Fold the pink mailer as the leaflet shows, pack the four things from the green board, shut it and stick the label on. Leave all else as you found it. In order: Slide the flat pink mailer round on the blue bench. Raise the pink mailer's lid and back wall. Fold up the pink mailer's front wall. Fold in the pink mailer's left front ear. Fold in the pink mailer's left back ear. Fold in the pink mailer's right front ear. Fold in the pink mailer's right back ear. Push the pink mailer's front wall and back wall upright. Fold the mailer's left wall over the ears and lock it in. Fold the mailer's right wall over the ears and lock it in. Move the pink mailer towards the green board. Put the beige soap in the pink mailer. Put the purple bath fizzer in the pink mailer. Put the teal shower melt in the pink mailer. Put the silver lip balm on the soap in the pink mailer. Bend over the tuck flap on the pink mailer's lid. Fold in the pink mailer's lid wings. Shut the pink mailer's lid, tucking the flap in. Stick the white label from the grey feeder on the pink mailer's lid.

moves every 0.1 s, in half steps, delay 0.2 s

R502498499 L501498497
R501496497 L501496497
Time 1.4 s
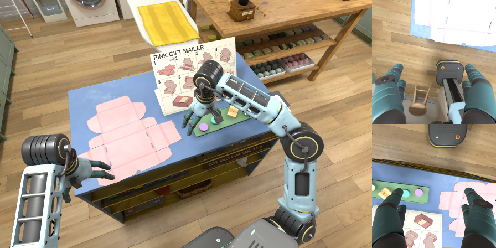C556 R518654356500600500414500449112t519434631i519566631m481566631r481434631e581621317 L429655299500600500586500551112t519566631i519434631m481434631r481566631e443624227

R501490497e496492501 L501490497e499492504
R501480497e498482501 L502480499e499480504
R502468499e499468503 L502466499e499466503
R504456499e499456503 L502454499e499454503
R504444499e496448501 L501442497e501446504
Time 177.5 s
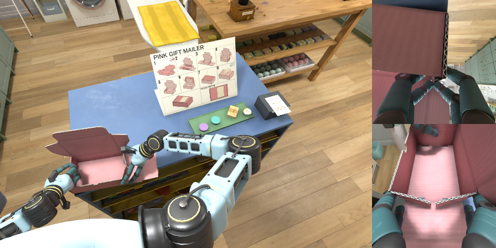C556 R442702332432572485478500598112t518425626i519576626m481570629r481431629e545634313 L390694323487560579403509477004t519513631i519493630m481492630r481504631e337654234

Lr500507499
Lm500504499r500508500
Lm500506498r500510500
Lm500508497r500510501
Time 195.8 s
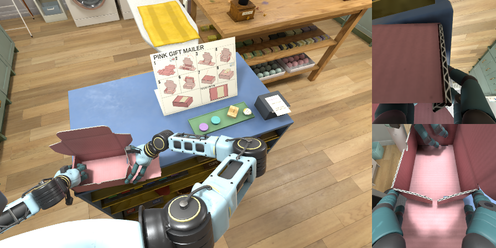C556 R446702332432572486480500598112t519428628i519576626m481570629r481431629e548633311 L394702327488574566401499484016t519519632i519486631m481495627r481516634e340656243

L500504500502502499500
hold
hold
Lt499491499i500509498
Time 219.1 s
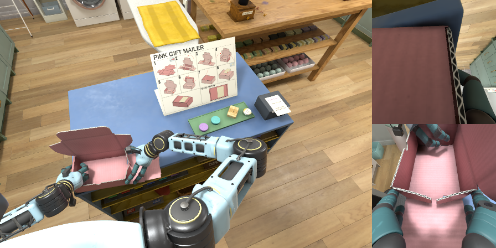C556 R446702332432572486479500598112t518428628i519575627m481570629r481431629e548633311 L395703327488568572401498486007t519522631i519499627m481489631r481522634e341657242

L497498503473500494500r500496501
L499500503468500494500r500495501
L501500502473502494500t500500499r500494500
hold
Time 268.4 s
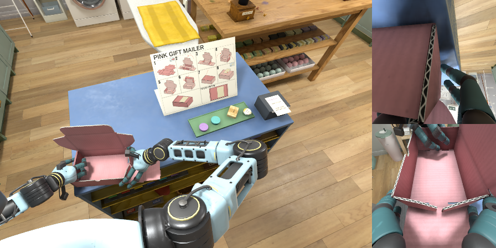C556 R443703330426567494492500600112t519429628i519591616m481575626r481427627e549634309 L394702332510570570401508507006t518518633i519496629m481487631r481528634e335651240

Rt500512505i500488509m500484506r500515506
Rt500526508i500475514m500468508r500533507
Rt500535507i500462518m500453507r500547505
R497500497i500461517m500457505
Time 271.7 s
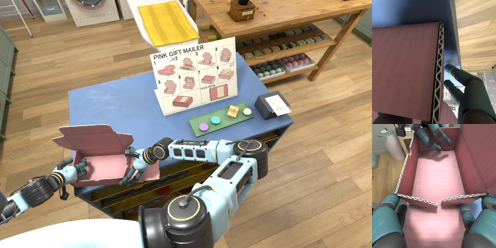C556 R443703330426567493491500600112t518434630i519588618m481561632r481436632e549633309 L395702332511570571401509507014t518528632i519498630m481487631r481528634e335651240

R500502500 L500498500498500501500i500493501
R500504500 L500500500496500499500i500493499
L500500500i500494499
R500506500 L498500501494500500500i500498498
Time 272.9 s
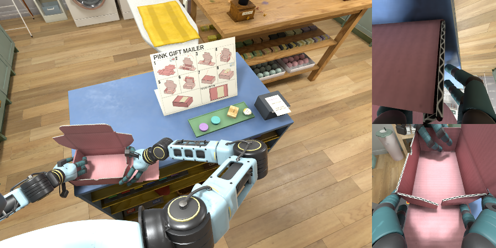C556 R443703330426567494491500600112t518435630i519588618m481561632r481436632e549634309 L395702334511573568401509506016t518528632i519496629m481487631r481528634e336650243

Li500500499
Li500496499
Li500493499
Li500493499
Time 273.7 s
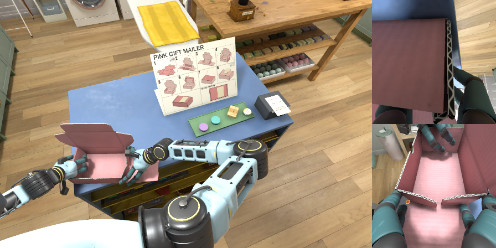C556 R443703330426567494492499600112t519435631i519588617m481561632r481436632e549633309 L394702336511572568401509506023t518528632i519489629m481487631r481528634e336651244

Lt500486499i500503502
Li500515493
Lt500484498i500514492
Lt501479495
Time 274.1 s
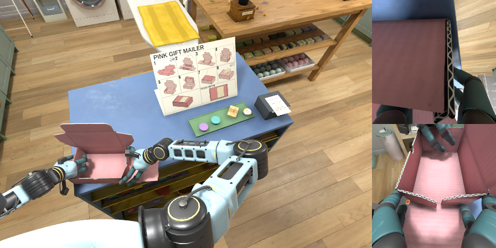C556 R443703330426567494492499600112t519435631i519588617m481561632r481436632e549633309 L394702336511573568401509506014t518523633i519493630m481487631r481528634e336651244

Lt501478494
Lt501477492
Lt500475489
Lt500474487
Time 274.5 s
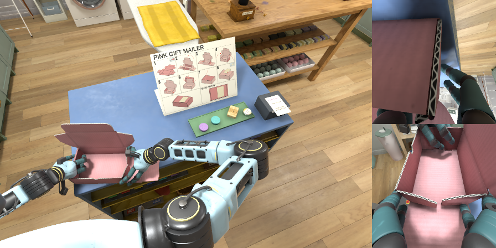C556 R444703330426567495492499600112t518435631i519588617m481561632r481436632e549633309 L393702336510573568401508506005t519517633i519496628m481487631r481528634e336650244

hold
L510498499
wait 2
L508498499
L506498498
L504498499
L502498499
L502498499
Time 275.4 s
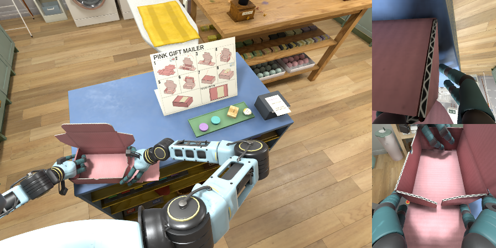C556 R444703330426567495492499600112t518435631i519588617m481562632r481436632e549633309 L393702336510573568401508506004t519514631i519494628m481487631r481528634e336650244

L501498497501500497500
L501498497504500499500
L501498497506500498500
L503496497508500499500
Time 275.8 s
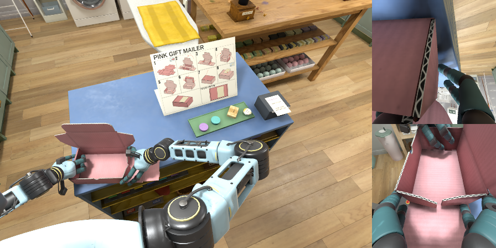C556 R444703330426567495492499600112t518435631i519588617m481562632r481436632e549633309 L393702336511573568401508507004t519512631i519492629m481487631r481528634e335650243

L503496497510500499500
L503496497512500498500
L504498499512500498500
L504500499512502498500
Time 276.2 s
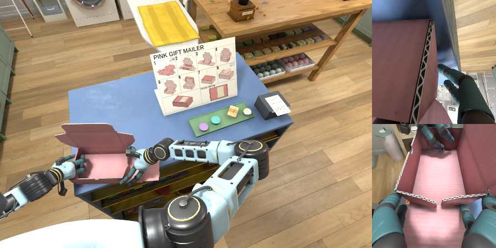C556 R444703330426567494492499600112t518435631i519588617m481562632r481436632e549633309 L392702336510570570401508507004t519512631i519492629m481487631r481528634e335650242

L504500499510500499500
L504502501508500499500
L504504501508500499500
L505504503508500499500
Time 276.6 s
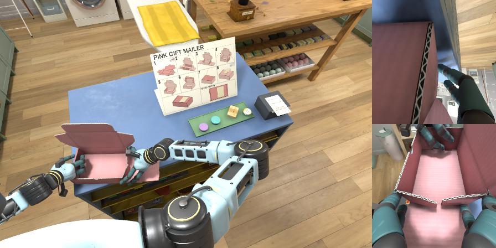C556 R444703330426567494492499600112t518435631i519588617m481562632r481436632e549633309 L392702336511566574401508508004t519512631i519492629m481487631r481528634e335651240

L504506501508500499500t499502500
L505508503508500498500t499505500
L503510503508500498500t499506500
Lt499502500
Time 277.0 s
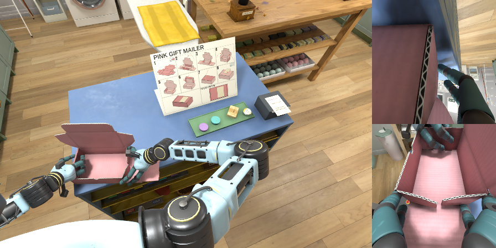C556 R444703330426567495492499600112t518435631i519588617m481562632r481436632e549633309 L393702336511563577401507508005t519514631i519493628m481487631r481528634e336652239

Lt500499500
Lt500495500
Lt501491499
Lt501496500
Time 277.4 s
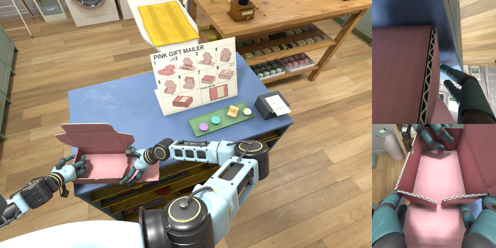C556 R444703330426567494492499600112t518435631i519588617m481562632r481436632e549633309 L393702336513562577401509510006t518517631i519495627m481487631r481528634e336651239

Lt501495499
Lt501493498
L499506503503496501500t500491497
L499504503499496503500t500489495
L501502502494498502500t500488494
L501500502492498501500t500488494
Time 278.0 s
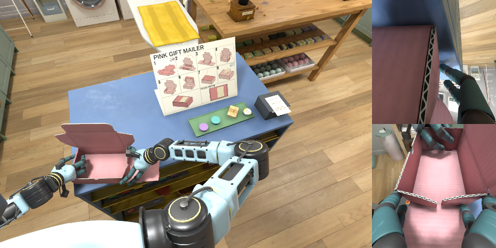C556 R444703330426567494492499600112t518435631i519588617m481562632r481436632e549633309 L393702336512563577401508509005t519515632i519494628m481487631r481528634e336651239

L501496502489498499500
L502494499487498500500
L502494499
hold
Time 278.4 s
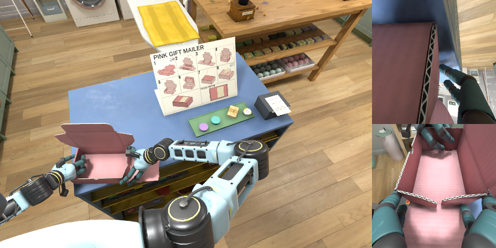C556 R443703330426567494492499600112t518435631i519588617m481562632r481436632e549633309 L393702336511567573401509508005t519515631i519494628m481487631r481528634e336651241

hold
hold
hold
Lt500509500i500497502
Lt500514499i500495503
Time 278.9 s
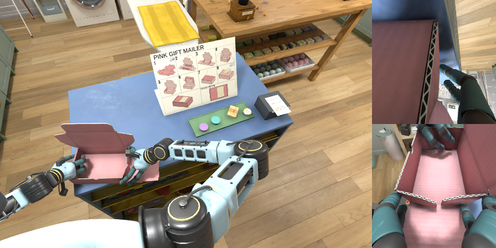C556 R443703330426567494492499600112t518435631i519588617m481562632r481436632e549633309 L393702336511569572401508507005t519515631i519495628m481487631r481528634e335651242

Lt500516499i500494504
Lt500508500i500494503
Lt500497501i500498501
Lt500492501i500503498
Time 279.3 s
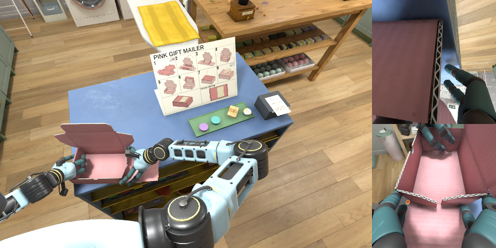C556 R443703330426567494492499600112t518435631i519588617m481562632r481436632e549634309 L393701336511569572401509507025t519530630i519489631m481487631r481528634e336651242

Lt500492500i500507496
Li500508496
Li500510495
Lt500499500i500511494
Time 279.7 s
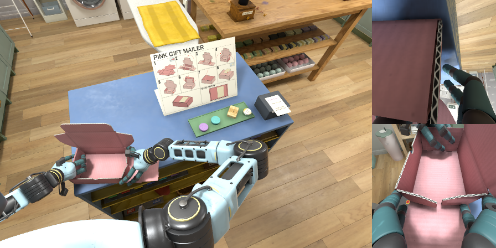C556 R443703330426567494491499600112t518435631i519588617m481562632r481436632e549634309 L393701336511569572401509507016t519523631i519490630m481487631r481528634e336651242

Li500510494
Li500508496
Li500503499
Li500499501
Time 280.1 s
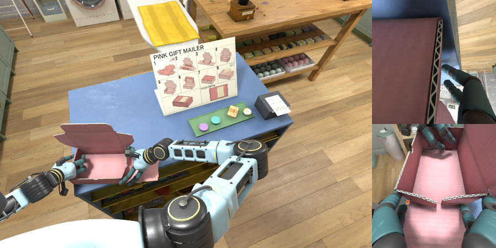C556 R443703330426566494491499600112t518435631i519588617m481562632r481436632e549634309 L393701336511569572401509507008t519521631i519497626m481487631r481528634e336651242

Li500495503
L499498503i500492504
L500498506i500492504
L499498509i500493503
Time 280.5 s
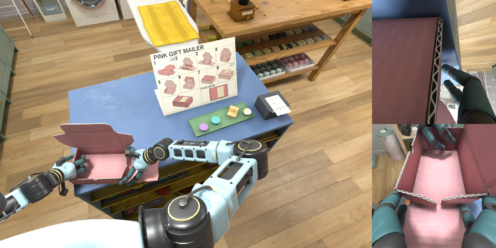C556 R443703330426566494491499600112t518435631i519588617m481562632r481436632e549634309 L393701336511569572401509507012t519521631i519494628m481487631r481528634e336651242

L501500510i500498501
L501500510i500504498
L501500510i500510495e500496513
L501500508
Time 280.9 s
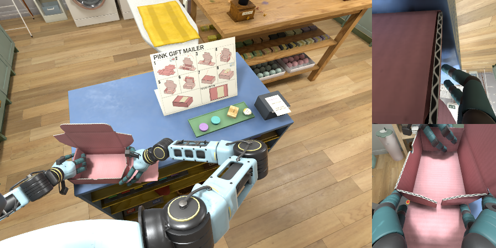C556 R443703330426567494491499600112t519435631i519588617m481562632r481436632e549634309 L393701338511569572401509507019t519521631i519487632m481487631r481528634e336651242

hold
hold
hold
Lt500496501i500512494
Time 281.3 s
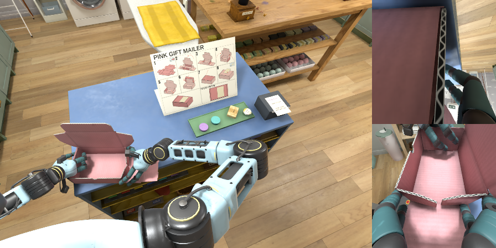C556 R443703330426567494492499600112t519435631i519588617m481562632r481436632e549634309 L393701339511569572401509507013t519521631i519492629m481487631r481528634e336650244

Lt500493501i500515492
Lt500491501
Lt500490500
Lt500490498
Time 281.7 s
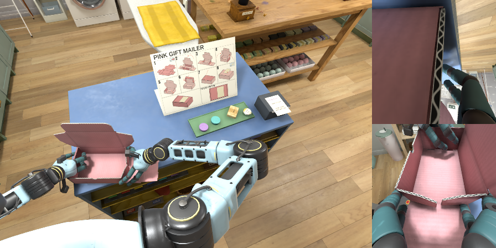C556 R443703330426567494492499600112t519435631i519588617m481562632r481436632e549634309 L393701339511569572401508507006t519519632i519497627m481487631r481528634e336650244

Lt500491496
Lt500492494
hold
hold
hold
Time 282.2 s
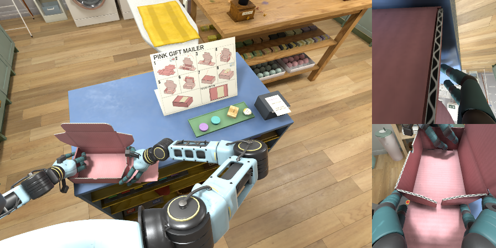C556 R443703330425566494492499600112t519435631i519588617m481562632r481436632e549633309 L393701339511569572401508507005t519518630i519497627m481487631r481528634e336650244

hold
L501498497504500499500
L501498497506500500500
L501500497508500499500
L499500498508500499500
L500502500508500499500
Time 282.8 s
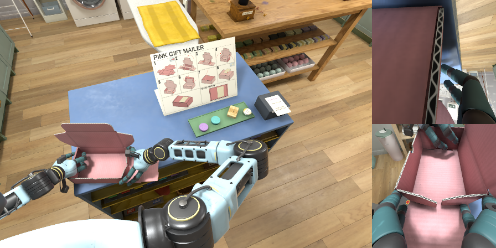C556 R443703330425566494492499600112t519435631i519588617m481562632r481436632e549633309 L393701339511568573401508507005t519518630i519497627m481487631r481528634e336650244

L500504500508500499500
L501506502509500501500
L501506502509500501500
L501508502509500501500
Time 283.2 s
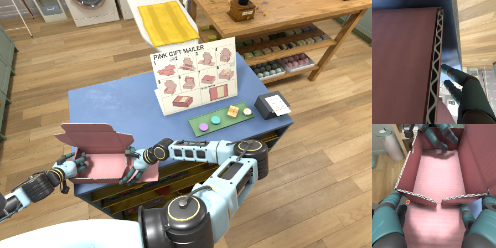C556 R443703330426567494492499600112t519435631i519588617m481562632r481436632e549633309 L393702339511565575401508508005t519518630i519497627m481487631r481528634e336651242

L501510504511500501500
L501512504
L501514504513498500500
hold
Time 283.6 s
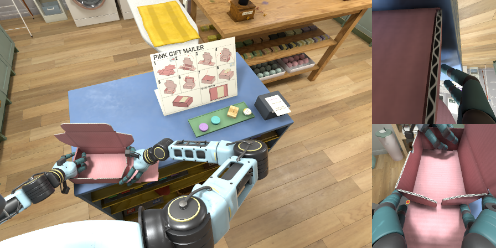C556 R443703330426567494492499600112t519435631i519588617m481562632r481436632e549634309 L393702339511564576401508508005t519518630i519497627m481487631r481528634e336651242

L501514504
hold
hold
hold
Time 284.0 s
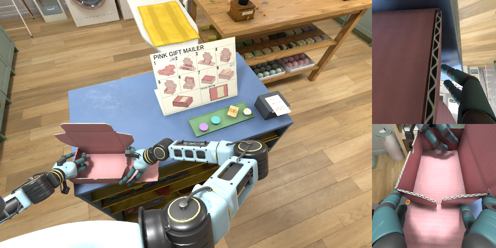C556 R443703330426567494492499600112t519435631i519588617m481562632r481436632e549634309 L393702339512564576401508509005t519518630i519497627m481487631r481528634e336651242

L502516506515498499500
L502516506516498499500
L502518506519498500500
L501518508521498499500
L501520508521498499500
L501522508520498498500
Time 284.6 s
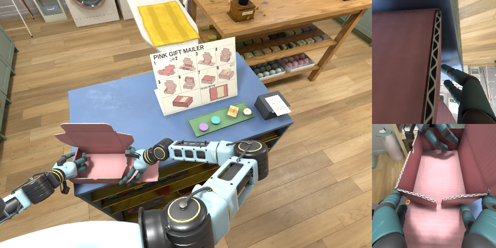C556 R443703330426567494492499600112t519435631i519588617m481562632r481436632e549634309 L393702339512563576401507510005t519518630i519497626m481487631r481528634e336651242

hold
hold
hold
hold
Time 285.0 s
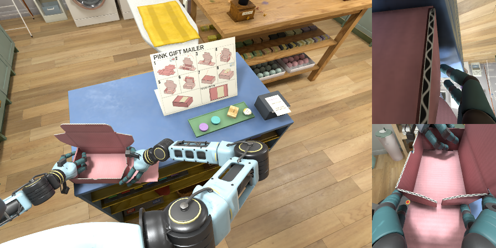C556 R443702329425566495492499600112t519435631i519589617m481562632r481436632e549634309 L393701339511561579401502512005t519517630i519496627m481487631r481528634e336651242

L502524506509494489500
L501520504504494488500
L501518504500492487500
L501512502499494490500
